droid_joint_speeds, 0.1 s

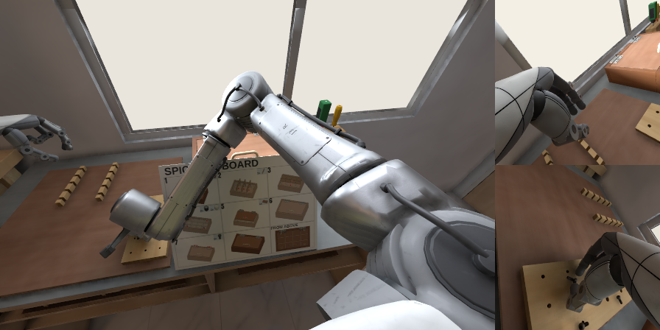R joints 93 26 -111 114 36 -61 105, 560 85 34, 2 -9 -100, 90 43 -2, 6, tips 17 35 122, 18 67 124, 7 47 80, -11 44 71. L joints 59 44 -23 85 84 -75 -7, 763 195 261, 0 -29 -96, -66 71 -22, 24, tips 15 -30 134, 26 -70 135, 6 -70 136, -11 -44 71. Torso joints 683. Base. Head -30 41. Camera 130 -41 590, 65 -38 -66, -50 -87 0

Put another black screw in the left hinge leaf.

[0.00, -0.01, 0.00, 0.00, 0.00, -0.01, 0.01, 0.96, -0.004, 0.023, 0.010, 0.000, -0.035, 0.003, 0.000, 0.000, 0.000, 0.000, 0.000, 0.000, 0.00, 0.00, 0.00, 0.00, 0.00, 0.00, 0.00, 0.77, 0.000, 0.000, 0.000, 0.000, 0.000, 0.000, 0.000, 0.000, 0.000, 0.000, 0.000, 0.000, 0.000, 0.000, 0.000, 0.00, 0.00, 0.00]
